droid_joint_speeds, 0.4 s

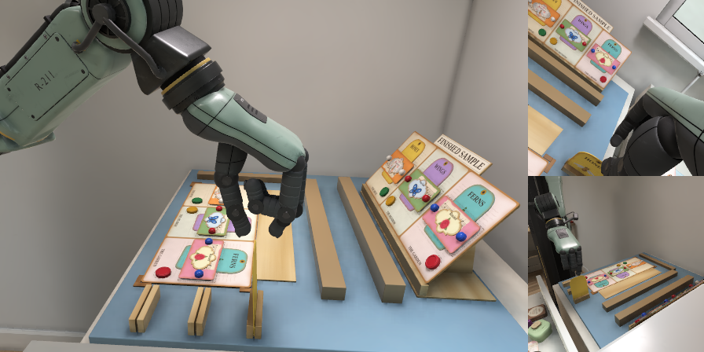R joints 41 18 105 13 -88 -18, 558 -327 167, 0 0 -100, 94 -33 0, 9, tips 19 37 149, 21 76 150, 8 52 89, -13 48 79. Torso joints 667. Camera 440 -684 378, 30 88 -37, 95 -31 4

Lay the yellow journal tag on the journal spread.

[0.00, -0.01, -0.04, 0.00, 0.04, -0.01, 0.93, 0.000, 0.000, 0.000, 0.000, 0.000, 0.000, 0.000, 0.000, 0.000, 0.000, 0.000, 0.000, 0.000]
